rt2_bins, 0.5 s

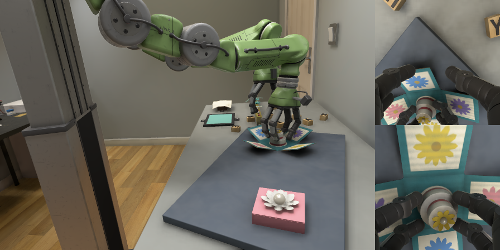R 534 -50 869, -17 -5 -98, -92 -34 18, 33, tips 19 -24 146, 18 25 146, -18 25 146, -18 -24 145. L 543 69 925, -6 -14 -99, 99 13 -8, 35, tips 18 16 148, 18 -34 149, -18 -62 147, -18 62 147. Base. Camera 229 -753 1166, 3 95 -31, 99 -7 -11

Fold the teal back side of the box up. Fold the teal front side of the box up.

0 121 121 160 131 109 110 64 128 105 129 128 151 129 128 151 129 128 105 129 150 101 114 142 124 112 217 128 123 127 128 131 128 128 128 128 128 128 128 128 128 128
